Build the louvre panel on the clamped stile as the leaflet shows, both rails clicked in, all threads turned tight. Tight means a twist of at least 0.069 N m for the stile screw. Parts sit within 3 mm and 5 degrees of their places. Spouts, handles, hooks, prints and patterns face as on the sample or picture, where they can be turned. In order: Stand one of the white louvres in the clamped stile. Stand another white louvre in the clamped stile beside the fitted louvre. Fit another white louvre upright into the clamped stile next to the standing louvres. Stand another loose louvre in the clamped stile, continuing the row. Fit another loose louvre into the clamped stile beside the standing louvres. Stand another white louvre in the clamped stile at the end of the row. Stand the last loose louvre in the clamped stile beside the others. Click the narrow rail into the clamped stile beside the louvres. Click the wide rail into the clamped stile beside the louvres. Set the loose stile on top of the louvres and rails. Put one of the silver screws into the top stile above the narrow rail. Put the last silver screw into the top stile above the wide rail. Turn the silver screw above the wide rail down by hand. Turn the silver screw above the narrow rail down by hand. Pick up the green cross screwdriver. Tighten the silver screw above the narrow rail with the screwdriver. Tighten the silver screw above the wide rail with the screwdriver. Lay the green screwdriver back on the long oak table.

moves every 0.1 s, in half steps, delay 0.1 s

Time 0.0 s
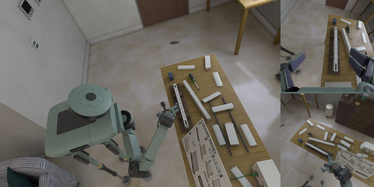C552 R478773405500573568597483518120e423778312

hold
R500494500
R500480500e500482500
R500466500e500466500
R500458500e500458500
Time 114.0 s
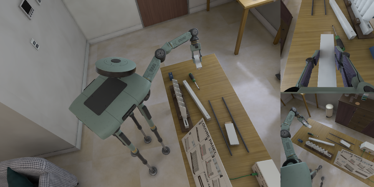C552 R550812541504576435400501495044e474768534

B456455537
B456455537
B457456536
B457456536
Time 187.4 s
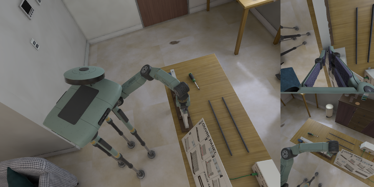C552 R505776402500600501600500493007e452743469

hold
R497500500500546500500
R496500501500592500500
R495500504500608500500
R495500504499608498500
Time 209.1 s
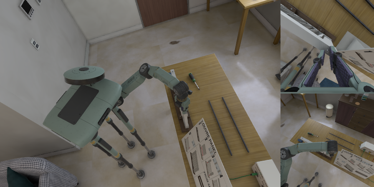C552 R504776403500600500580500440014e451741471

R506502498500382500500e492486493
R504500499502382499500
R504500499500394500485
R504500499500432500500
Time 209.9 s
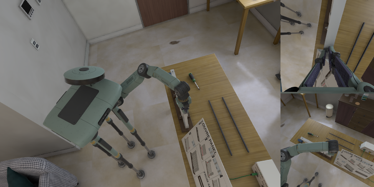C552 R505776402500600500595500533008e449736469

hold
hold
R498500501500548500500
R496500501500598500500
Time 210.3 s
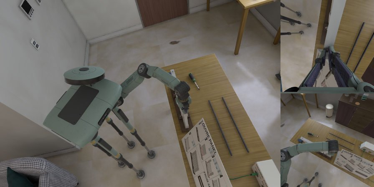C552 R505776402500600500596500528007e449736469

R494500502500616500500
R494500502500614500500
R495500504500614500500
R495500507500614500500
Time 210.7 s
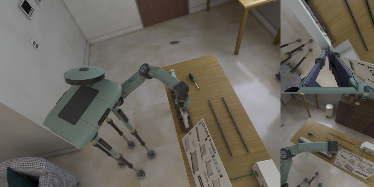C552 R504776402500600500584500445007e451740471

R498500507500616500500
R498500507500616500500
R499500508500614500500
R501500507500614500500
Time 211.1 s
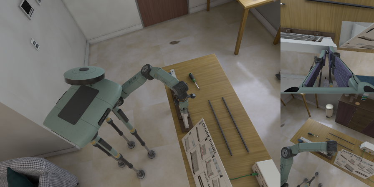C552 R503776403500600500511500401007e453745472

R502500509500616500500
R503500507500614500500e513522497
R505500506500616500500e512522496
R507500505500616500500
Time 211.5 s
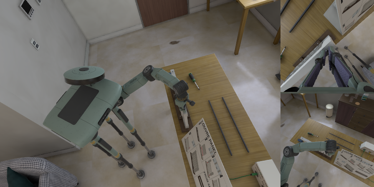C552 R504777405500600500422499437007e455750473

R505500503502614499500e499496498
R507500502502616499500
R507500502500616500500
R507500499500614500500e502502493
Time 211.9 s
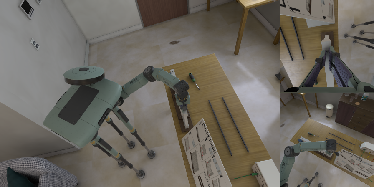C552 R505777405500600500402500520007e456751472

R506500498502614499500e496488495
R506500498502616499500
R505500496500618500500
R503500495500618500500e502504493
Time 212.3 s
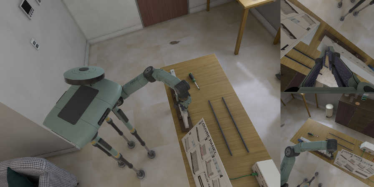C552 R506777404500600500453500588007e456751471

R502498496500616500500e496490495
R501498494502616499500
R499498496502614499500
R499498496500608500500
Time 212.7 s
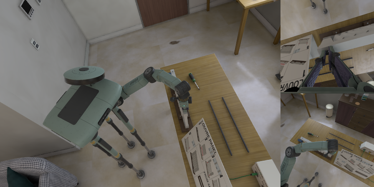C552 R506777403500600500527500596007e456751470

R499498498500568500500
R500498500500524500500
hold
hold
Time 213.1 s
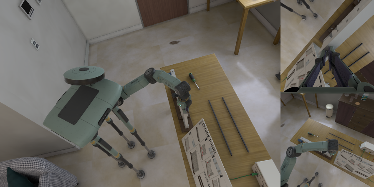C552 R506777403500600500564500577007e457752469

R501498502502498499510
R501498502502498499508
hold
R499500498500500500500
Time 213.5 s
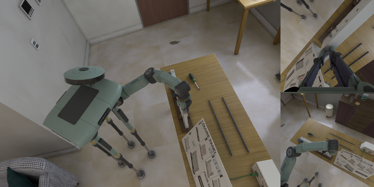C552 R506776403500600500564500577015e457752469

R499500498500492500500
R501500502500452500500
R502498506500408500500
R501498507500388500500
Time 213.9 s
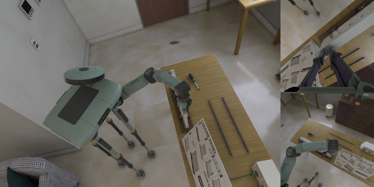C552 R506776403500600500533500594015e456751469

R499498506500382500500
R499500506500382500500
R499500506500382500500
R497498505499386498500
